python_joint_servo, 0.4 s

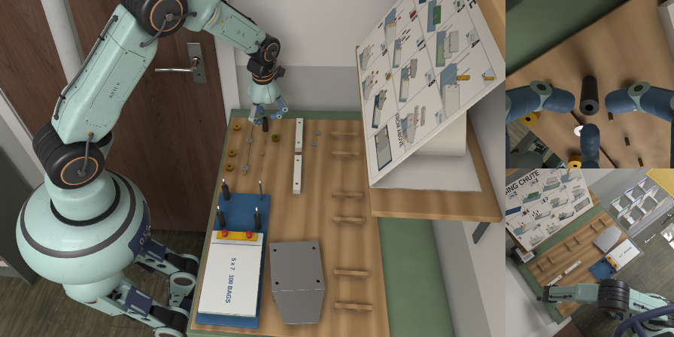R joints -43 34 97 -8 43 108, 366 361 60, 0 0 -100, 50 -87 0, 30, tips 0 -23 132, 20 12 132, -20 12 133. Torso joints 271. Base. Camera 482 -574 932, -12 64 -76, 99 11 -6
arm.servo_j([-0.753, 0.596, 1.690, -0.135, 0.757, 1.893])
arm.gripper.move(0.030)
arm.move_thumb(0.000, -0.023, 0.132)
arm.move_index(0.020, 0.012, 0.132)
arm.move_middle(-0.020, 0.012, 0.133)
torso.move(0.271)
base.move(0.000, 0.000, 0.000)

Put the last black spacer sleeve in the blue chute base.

arm.servo_j([-0.751, 0.614, 1.694, -0.138, 0.734, 1.896])
arm.move_thumb(0.000, -0.022, 0.133)
